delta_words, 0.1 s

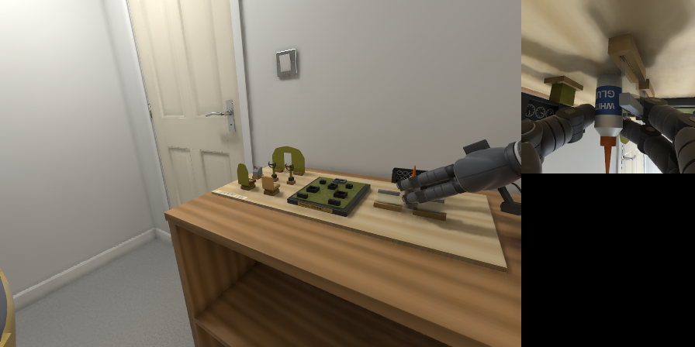R 336 220 503, -38 53 76, -89 1 -45, 25, tips 0 -24 177, 15 24 178, -15 23 178. Base. Camera 277, -2 30 95, 100 7 0

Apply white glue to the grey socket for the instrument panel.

R right 1 up 8 near 2 close 15t500507498i500495498m500497499 B500500500
